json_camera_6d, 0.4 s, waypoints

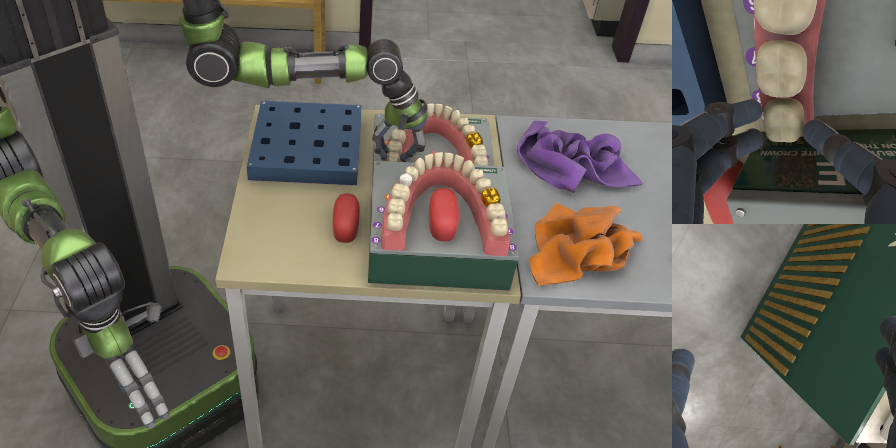R -298 263 1131, 32 89 32, 53 11 -84, 126, tips 0 -75 146, 12 74 147, -12 74 147. L 132 -159 1681, -15 67 72, 95 29 -8, 28, tips 0 22 145, 12 -24 147, -12 -22 146. Base. Camera 1153, 1 -70 -71
{"right": {"position": [-0.298, 0.263, 1.131], "rotation": [0.786, -0.434, 0.441, 0.531, 0.108, -0.841], "gripper": 0.126, "thumb": [0.000, -0.075, 0.146], "index": [0.012, 0.074, 0.147], "middle": [-0.012, 0.074, 0.147]}, "left": {"position": [0.132, -0.159, 1.681], "rotation": [0.261, -0.679, 0.686, 0.954, 0.290, -0.076], "gripper": 0.028, "thumb": [0.000, 0.022, 0.145], "index": [0.012, -0.024, 0.147], "middle": [-0.012, -0.022, 0.146]}, "base": [0.000, 0.000, 0.000]}

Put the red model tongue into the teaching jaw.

{"right": {"position": [-0.299, 0.263, 1.131], "rotation": [0.786, -0.436, 0.439, 0.530, 0.108, -0.841], "gripper": 0.126, "thumb": [0.000, -0.075, 0.146], "index": [0.012, 0.074, 0.147], "middle": [-0.012, 0.074, 0.147]}, "left": {"position": [0.111, -0.191, 1.609], "rotation": [0.546, -0.586, 0.599, 0.831, 0.472, -0.296], "gripper": 0.086, "thumb": [0.000, 0.056, 0.146], "index": [0.012, -0.055, 0.146], "middle": [-0.012, -0.054, 0.147]}, "base": [0.000, 0.000, 0.000]}
